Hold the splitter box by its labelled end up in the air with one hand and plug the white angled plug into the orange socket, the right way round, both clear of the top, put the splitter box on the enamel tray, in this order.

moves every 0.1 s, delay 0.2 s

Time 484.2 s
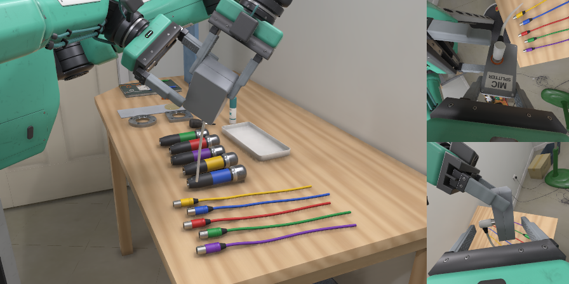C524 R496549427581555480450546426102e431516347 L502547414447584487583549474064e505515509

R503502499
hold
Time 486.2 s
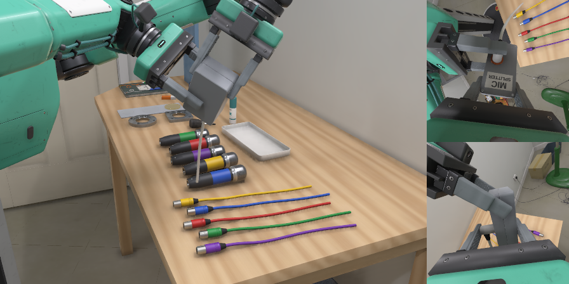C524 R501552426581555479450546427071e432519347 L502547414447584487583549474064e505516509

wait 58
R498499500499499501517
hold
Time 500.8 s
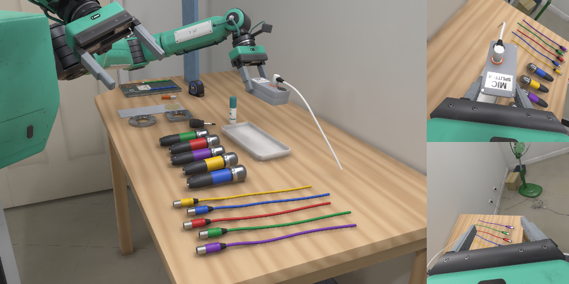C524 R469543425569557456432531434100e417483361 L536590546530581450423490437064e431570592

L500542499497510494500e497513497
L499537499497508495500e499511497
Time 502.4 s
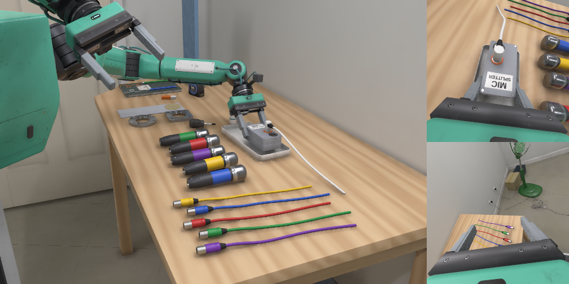C524 R469543425569557455432531434100e417483361 L535626547529574439410499456064e427579591

L499504500e502502499
L499502500e502502499
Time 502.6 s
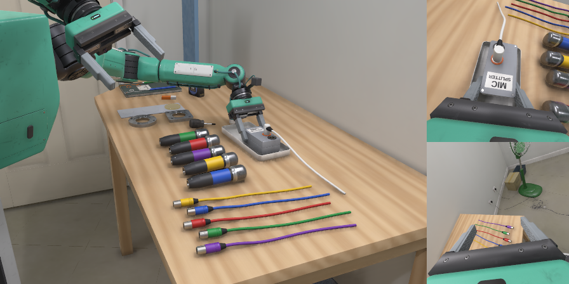C524 R469543425569557455432531434100e417484361 L534628547530574439410499456064e426581590

Le502502499
hold
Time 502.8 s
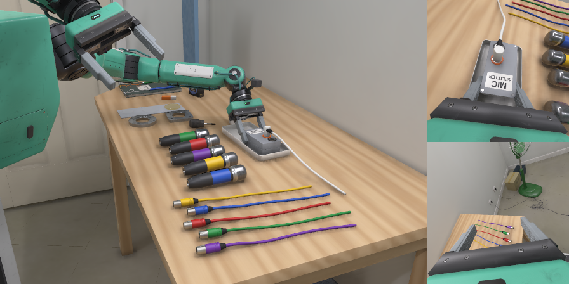C524 R469543425569557455432531434100e417483361 L534630547530574439410500456064e426581590

hold
hold
L498500499500500500510
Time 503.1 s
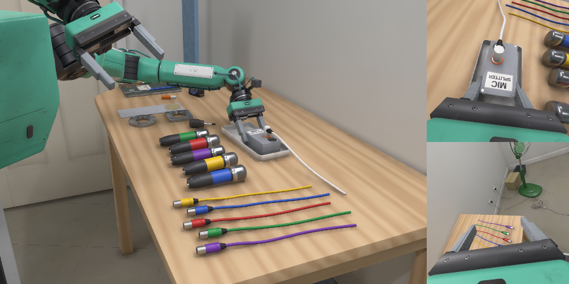C524 R469543425569557455432531434100e417483361 L534630547530574439410500456064e426581590

L498500499500500500509
hold
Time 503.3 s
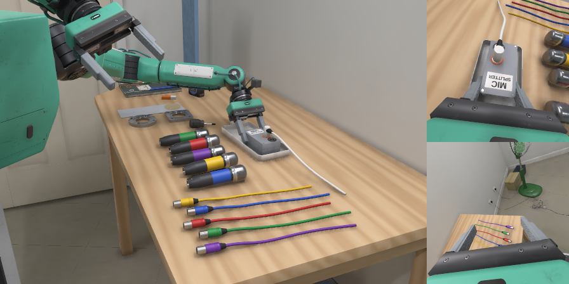C524 R469543425569557455432531434100e417483361 L534630547530574439410500456066e426581590

hold
L499496500
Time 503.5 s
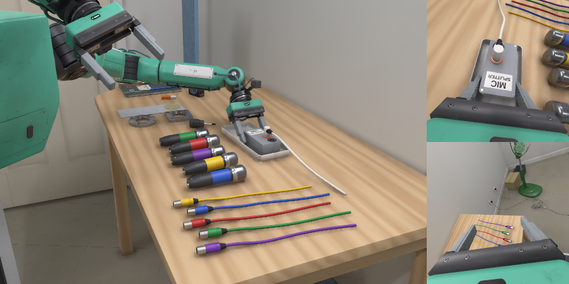C524 R469543425569557455432531434100e417483361 L534630547530574439410500456073e426581590

L498492501
L497487503
L496481505
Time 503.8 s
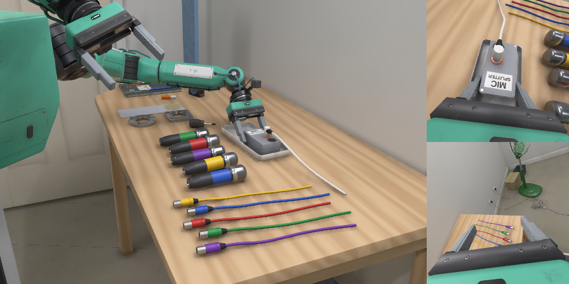C524 R469543425569557455432531434100e417483361 L534630547530574439410500456073e426581590

L495474506500500500503e498498501
L494468508e497498501
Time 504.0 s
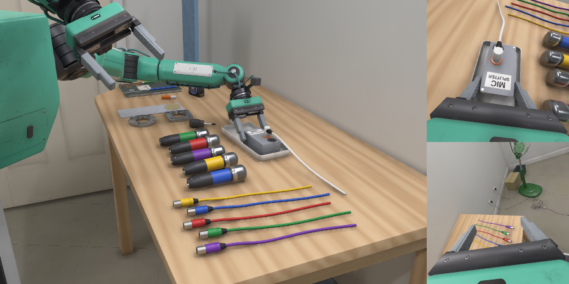C524 R469543425569557455432531434100e417483361 L534627548530574439410500456073e425580590

L494463511500500500512e497495502
L493461513e498494502
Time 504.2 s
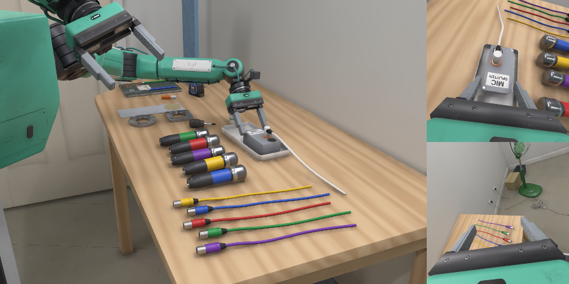C524 R469543425569557455432531434100e417483361 L533622549530574439410500456076e424580591

L492463512500501500512e498495502
L492467511e499494502
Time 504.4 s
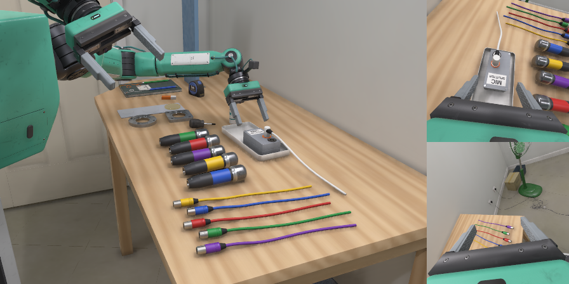C524 R469543425569557455432531434100e417483361 L532616551530574439410500456086e423579591

L494473509500500500500e501496501
L496481506
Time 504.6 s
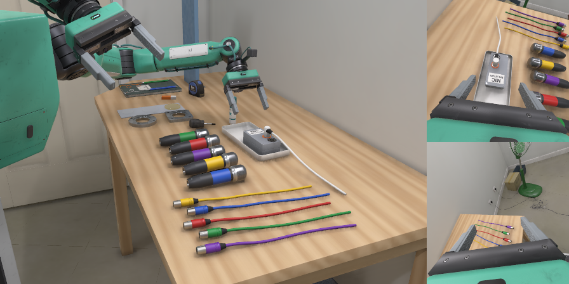C524 R469543425569557455432531434100e417483361 L530606555530574439410500456100e422578592

L497489503
hold
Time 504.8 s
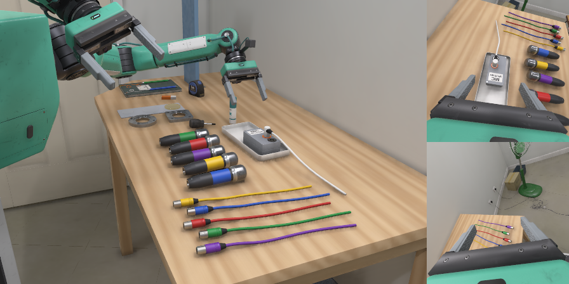C524 R469543425569557455432531434100e417483361 L529600557530574439410500456100e422577592

hold
hold
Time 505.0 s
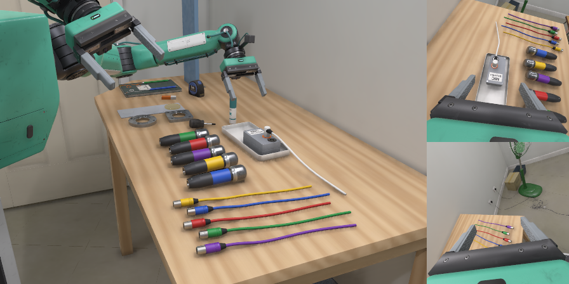C524 R469543425569557455432531434100e417483361 L529597557530574439410500456100e422576592

hold
hold
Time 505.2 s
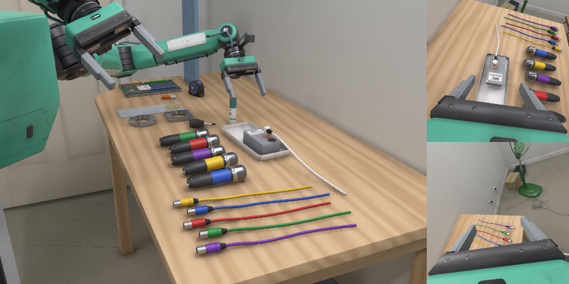C524 R469543425569557455432531434100e417483361 L529597558530574439410500456100e422576592

hold
hold
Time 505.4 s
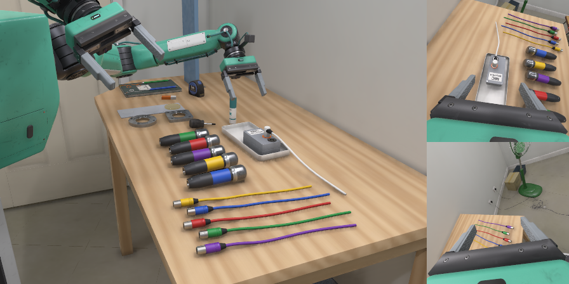C524 R469543425569557455432531434100e417483361 L529597558530574439410500456100e422576592

hold
hold
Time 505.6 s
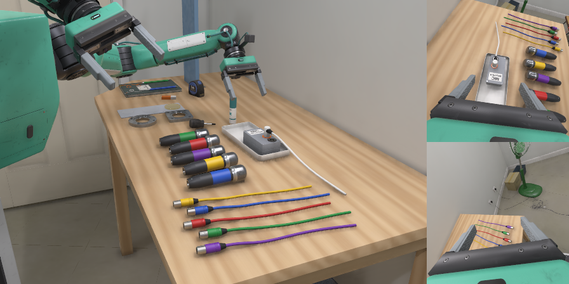C524 R469543425569557455432531434100e417483361 L529597558530574439410500456100e422576592

hold
hold
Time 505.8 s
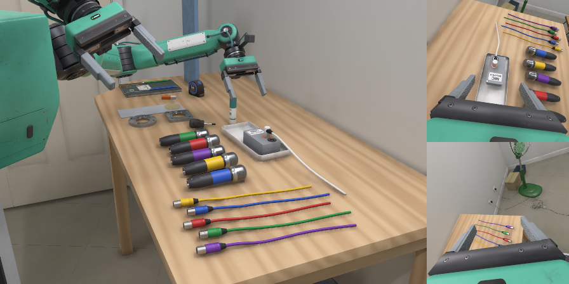C524 R469543425569557455432531434100e417483361 L529597558530574439410500456100e422576592

done
